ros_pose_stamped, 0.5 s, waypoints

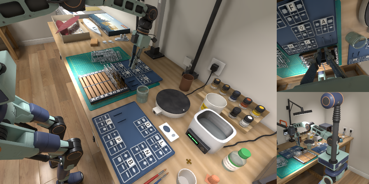R 643 -10 903, -30 -2 -95, 2 -100 1, 14. Base. Camera 286 -615 1338, 41 60 -68, 85 -52 6
pose: {position: {x: 0.6432, y: -0.0096, z: 0.9026}, orientation: {x: 0.988, y: 0.010, z: -0.152, w: 0.006}}
gripper: {position: 0.0140}
base: {forward: 0.0000, left: 0.0000, turn_left: 0.000}

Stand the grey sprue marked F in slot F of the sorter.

pose: {position: {x: 0.6424, y: -0.0104, z: 0.9025}, orientation: {x: 0.989, y: 0.010, z: -0.149, w: 0.006}}
base: {forward: 0.1182, left: 0.0117, turn_left: -0.002}
